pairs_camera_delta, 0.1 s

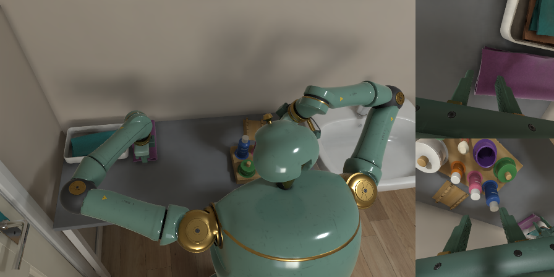R 220 -31 1026, -39 36 84, -56 63 -53, 48. L -239 60 1154, -8 51 86, -12 -86 50, 37. Base. Camera 996, 6 -61 -79

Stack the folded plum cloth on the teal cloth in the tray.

R: position x=+0 y=+0 z=+0 | L: position x=-2 y=+3 z=+5 rotation rx=+0.0 ry=+0.0 rz=+0.0 | base forward=+0 left=+0 turn_left=+0.0
